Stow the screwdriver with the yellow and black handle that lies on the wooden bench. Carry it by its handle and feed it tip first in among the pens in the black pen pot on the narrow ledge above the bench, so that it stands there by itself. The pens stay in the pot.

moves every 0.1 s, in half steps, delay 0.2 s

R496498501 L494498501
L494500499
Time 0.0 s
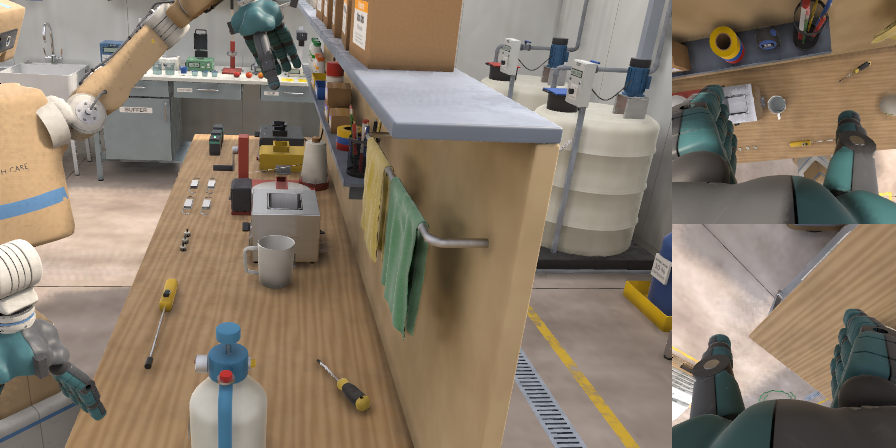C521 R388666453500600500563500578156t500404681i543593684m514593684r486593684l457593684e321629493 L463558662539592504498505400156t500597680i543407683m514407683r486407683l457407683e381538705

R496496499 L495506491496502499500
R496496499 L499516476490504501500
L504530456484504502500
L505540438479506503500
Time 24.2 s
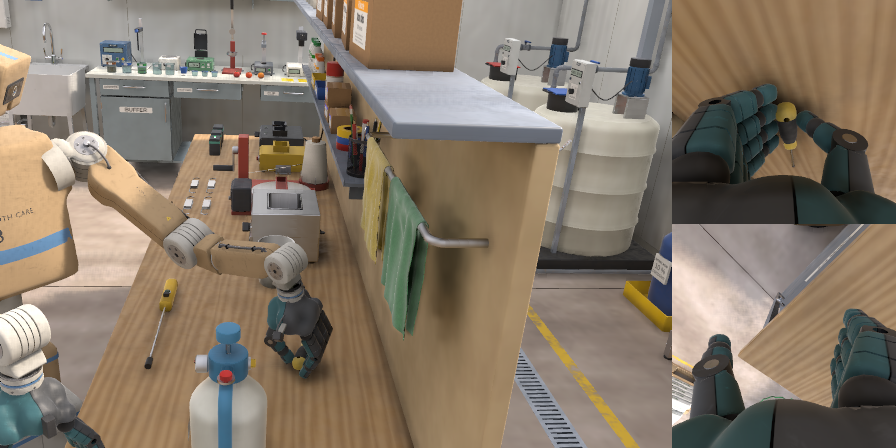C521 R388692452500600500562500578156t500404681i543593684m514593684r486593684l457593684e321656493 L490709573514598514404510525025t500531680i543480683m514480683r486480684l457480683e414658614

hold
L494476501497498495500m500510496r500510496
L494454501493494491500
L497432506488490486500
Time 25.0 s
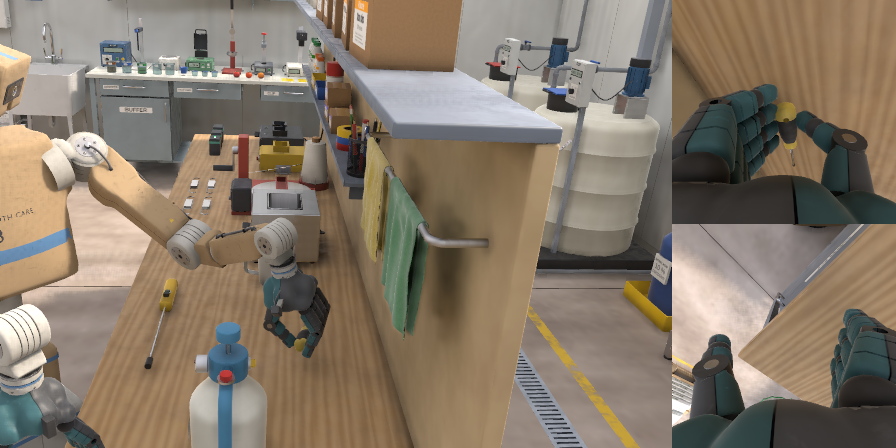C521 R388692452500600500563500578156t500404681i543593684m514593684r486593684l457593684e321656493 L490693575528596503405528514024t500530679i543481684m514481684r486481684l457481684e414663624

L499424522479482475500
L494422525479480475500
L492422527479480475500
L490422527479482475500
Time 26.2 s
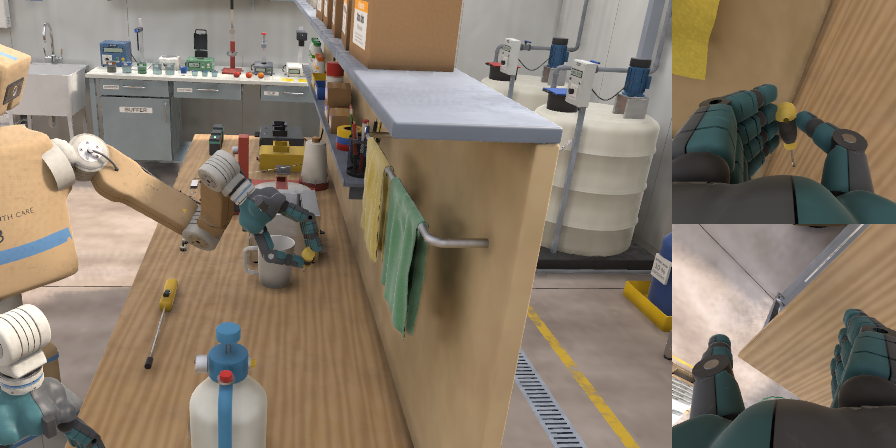C521 R388692452500600500563500578156t500404681i543593684m514593684r486593684l457593684e321656493 L487644592579560488442567453024t500530679i543481684m514481684r486481684l457481684e417662654

L485420534480480473500
L485420534480480473500
L485422532479482475500
L485422534479482475500
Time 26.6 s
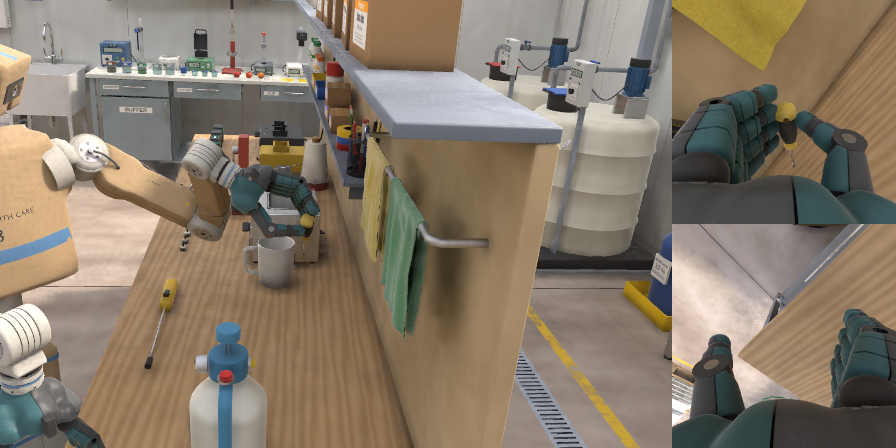C521 R388692452500600500563500578156t500404681i543593684m514593684r486593684l457593684e321656493 L485627599591542492464567436024t500530679i543481684m514481684r486481684l457481684e418659660

L485420536478482473500
L485420538478482473500
L485422538479482475500
L484420540477482475500
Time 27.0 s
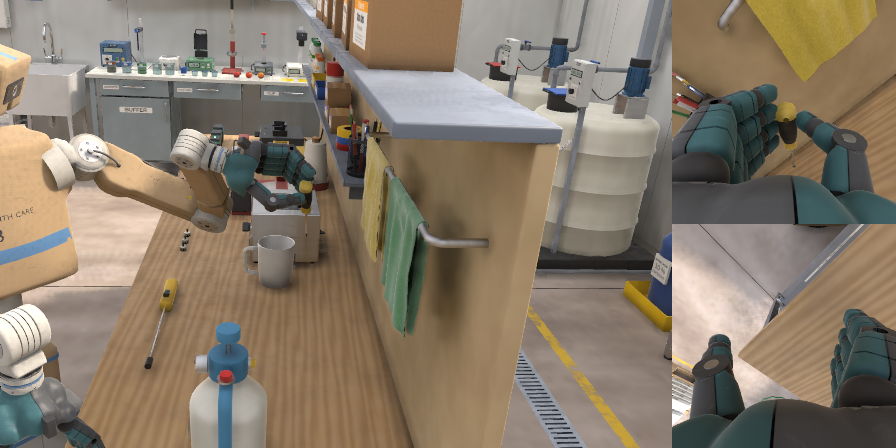C521 R388692452500600500563500578156t500404681i543593684m514593684r486593684l457593684e321656493 L482611606597523499485560421024t500530679i543481684m514481684r486481684l457481684e420654664

L484422540478482473500
L486422540478482473500
L484420540478482473500
L484420542477482475500
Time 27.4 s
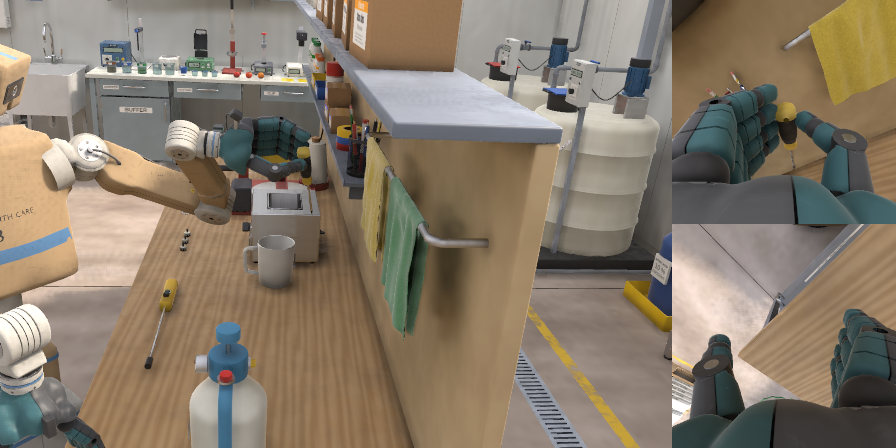C521 R388692452500600500562500578156t500404681i543593684m514593684r486593684l457593684e321656493 L480594615599504510507546411024t500530679i543481684m514481684r486481684l457481684e421649666

L484422542477482475500
L484422542478482473500
L484422542478484473500
L484422542478484473500
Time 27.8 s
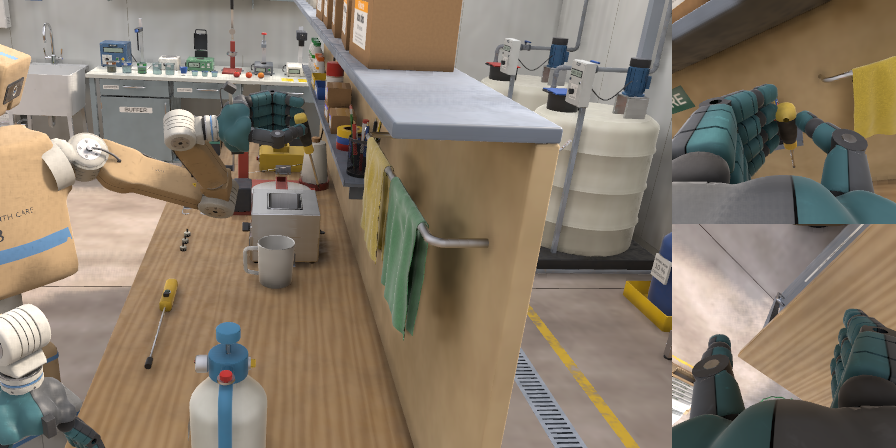C521 R388692452500600500562500578156t500404681i543593684m514593684r486593684l457593684e321656493 L477577624597488523525526407024t500530679i543481684m514481684r486481684l457481684e424644664

L484420544478484473500
L482422544478484473500
L484426542479484475500
L485434536481486477500
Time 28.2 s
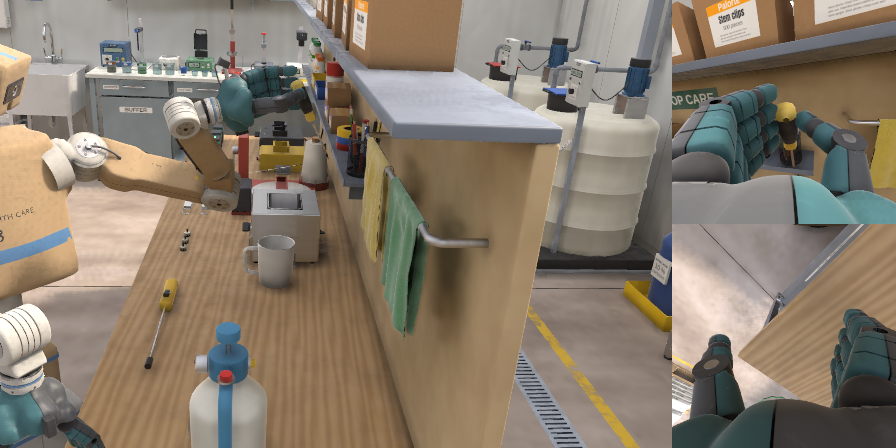C521 R388692452500600500562500578156t500404681i543593684m514593684r486593684l457593684e321656493 L475561634590476537539503408024t500530679i543481684m514481684r486481684l457481684e426637663

L486446528485488480500
L489460521490492484500
L492472515493494489500
L492482511
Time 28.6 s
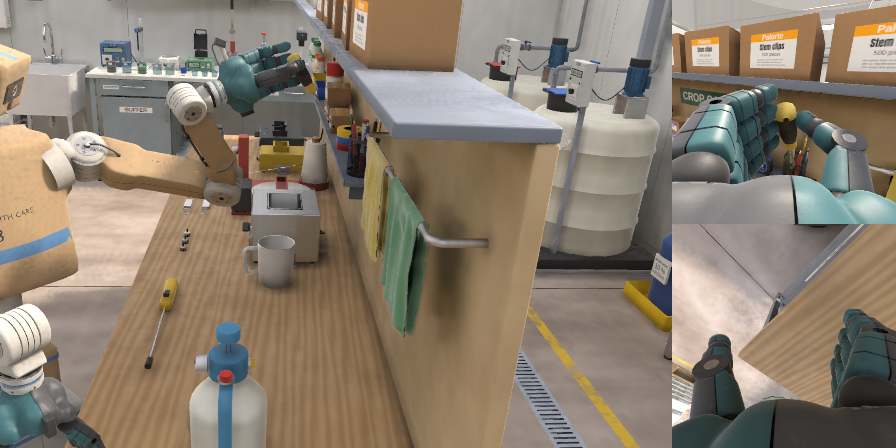C521 R388692452500600500562500578156t500404681i543593684m514593684r486593684l457593684e321656493 L473549640582469548546487412024t500530679i543481684m514481684r486481684l457481684e428633660

L494492503
hold
hold
hold
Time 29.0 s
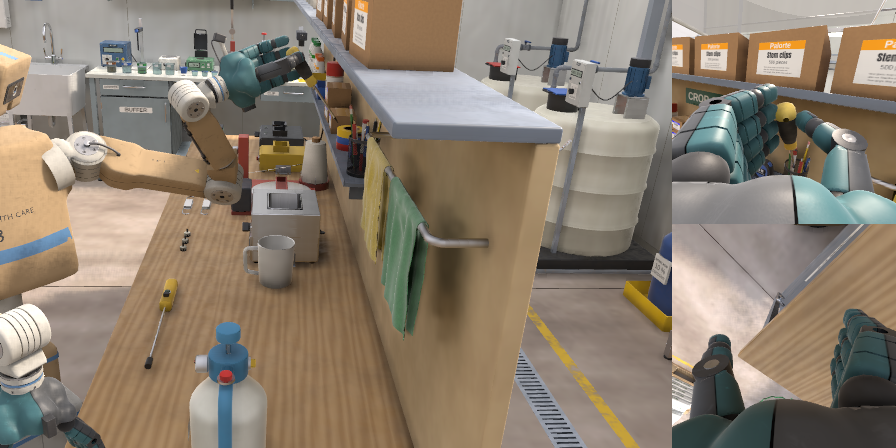C521 R388692452500600500562500578156t500404681i543593684m514593684r486593684l457593684e321656493 L472548641581468550547484413024t500530679i543481684m514481684r486481684l457481684e428632659

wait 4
L501500504
L511504508
L524510514498500500500
L534514517
L539522513498498502500
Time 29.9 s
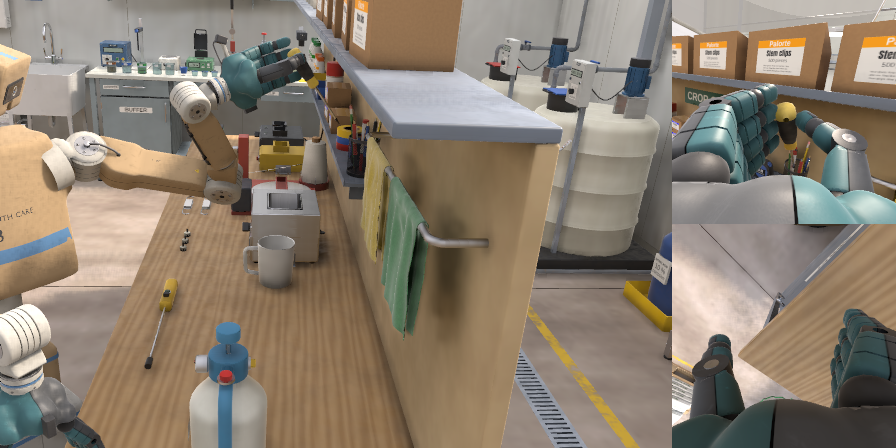C521 R388692452500600500563500578156t500404681i543593684m514593684r486593684l457593684e321656493 L474549642581468550547484413024t500530679i543481684m514481684r486481684l457481684e427632663

L539526510
L542526504501500506500
L542522504502502514500
L540518504501506520500
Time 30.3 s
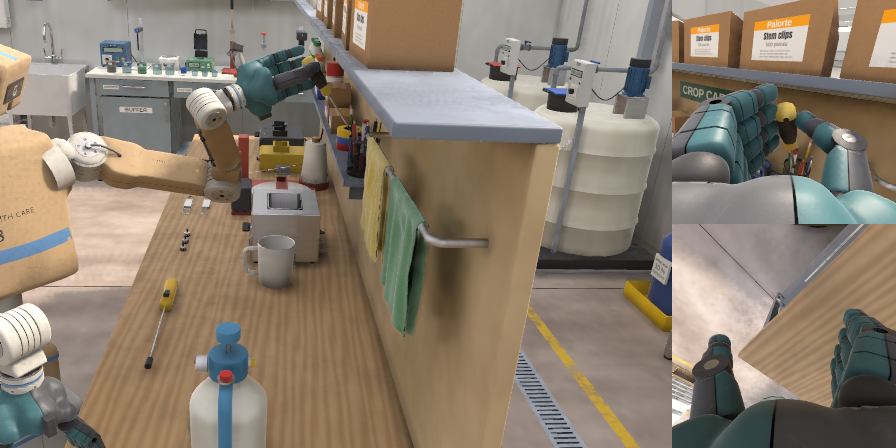C521 R388692452500600500562500578156t500404681i543593684m514593684r486593684l457593684e321656493 L484555645580470551548484414024t500530679i543481684m514481684r486481684l457481684e426634667

L536516503503506523500
L534520501505506525500
L533524498503504523500
L526524500501504518500
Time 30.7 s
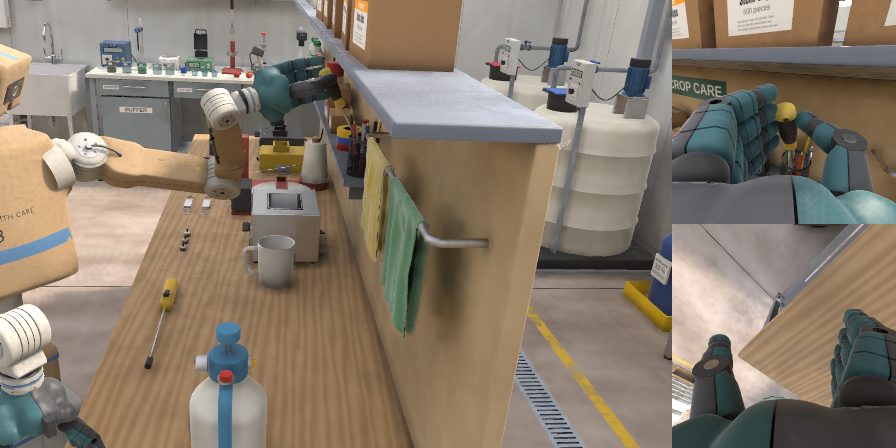C521 R388692452500600500562500578156t500404681i543593684m514593684r486593684l457593684e321656493 L494560645586481548548493412024t500530679i543481684m514481684r486481684l457481684e426631669

L518522501502502516500
L510516503500502512500t500480494m500511496r500511496
L504510503499502506500
L498502502500500502500
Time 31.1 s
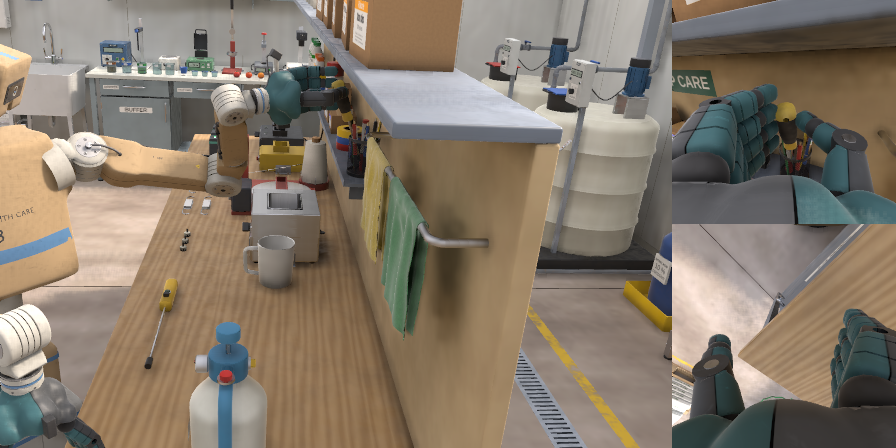C521 R388692452500600500562500578156t500404681i543593684m514593684r486593684l457593684e321656493 L500566645588493546546501411024t500530679i543481684m514481684r486481684l457481684e426630669

hold
hold
hold
hold
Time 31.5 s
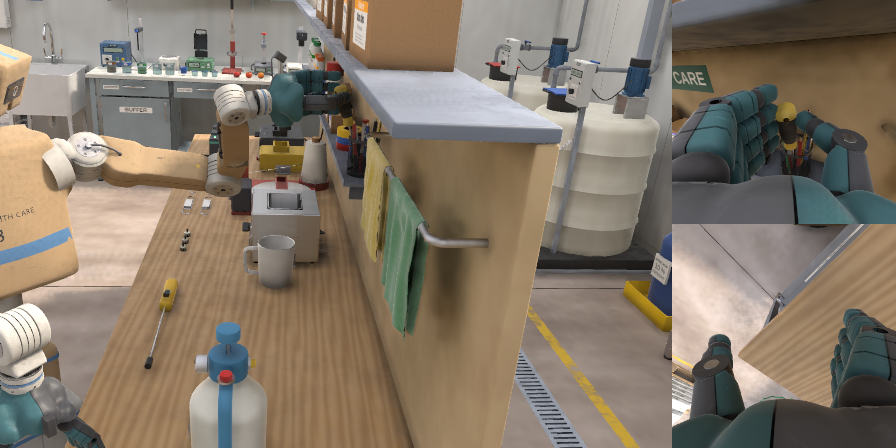C521 R388692452500600500562500578156t500404681i543593684m514593684r486593684l457593684e321656493 L501568645589495546546502411024t500531680i543481684m514481684r486481684l457481684e426630669

L497498504498500502500
L501500504497500506500
L503500505499500506500
L502502502499500504500
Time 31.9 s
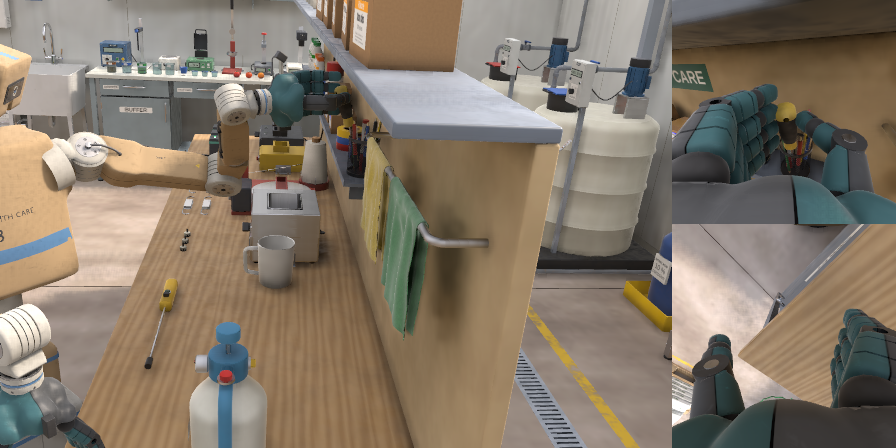C521 R388692452500600500563500578156t500404681i543593684m514593684r486593684l457593684e321656493 L502568646589497546546502411024t500531680i543481684m514481684r486481684l457481684e426630669

L502504502499500504500
L500504502499500504500
L500504502497500504500
L500506502497500504500
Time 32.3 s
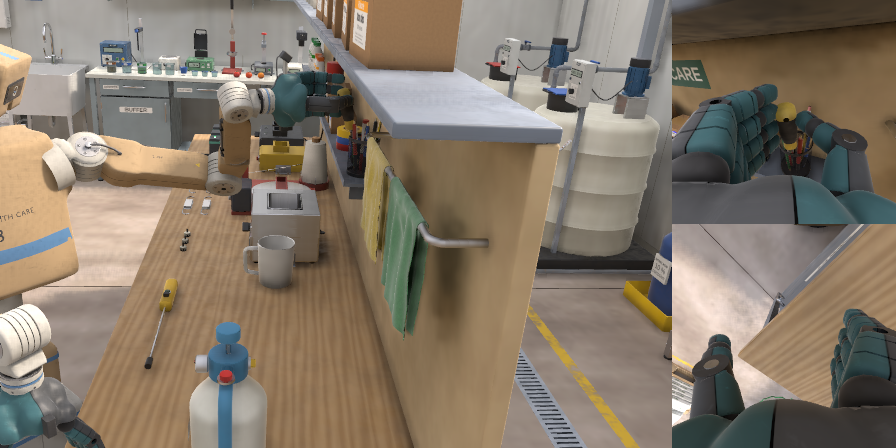C521 R388692452500600500562500578156t500404681i543593684m514593684r486593684l457593684e321656493 L503570646589501546546503411024t500531680i543481684m514481684r486481684l457481684e426629669

L498506502
L496496501500500500500
hold
hold
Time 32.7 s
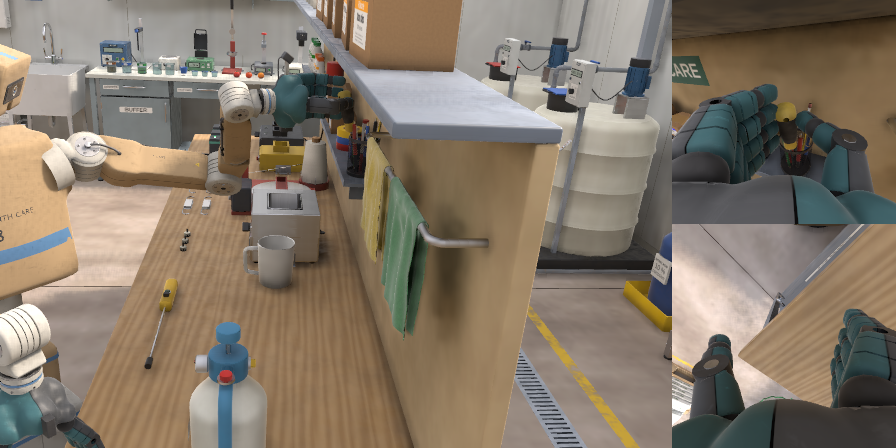C521 R388692452500600500563500578156t500404681i543593684m514593684r486593684l457593684e321656493 L503571646589502546546503411024t500531680i543481684m514481684r486481684l457481684e426629669

hold
hold
hold
Lt500482495i500508497m500509496r500509496l500508497
L494496499500500502500t500493498i500503499m500504499r500504499l500503499
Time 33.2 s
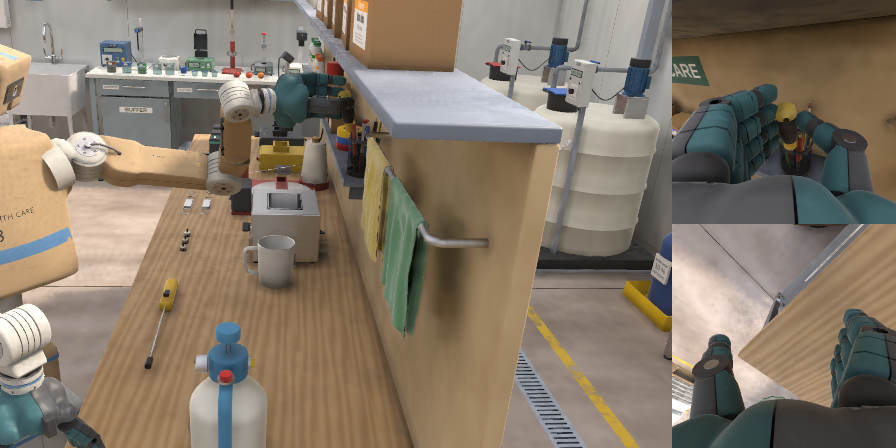C521 R388692452500600500562500578156t500404681i543593684m514593684r486593684l457593684e321656493 L503571646589502546546503411024t500531680i543481684m514481684r486481684l457481684e426629669

Lt500501500i500499500m500499500r500499500l500499500
L494496499t500501500
L494496501t500501500i500498500m500498500r500498500l500498500
L490496501t500502500i500498500m500498500r500498500l500498500
L480496495500500498500t500504500i500495500m500495500r500495500l500495500
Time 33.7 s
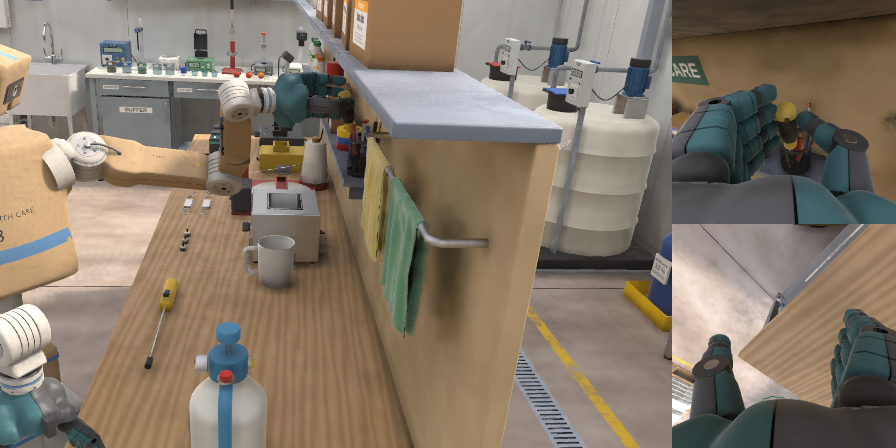C521 R388692452500600500562500578156t500404681i543593684m514593684r486593684l457593684e321656493 L503571646589503546546503411028t500533680i543479684m514479684r486479684l457479684e426629668

L467494487t500512500i500486500m500485500r500485500l500486500
L452494479503500496500t500516501i500483500m500483500r500483500l500483500
L441494472503500494500t500519501i500479500m500479500r500479500l500479500
L430496466505500491500t500518500i500481499m500481499r500481499l500481499
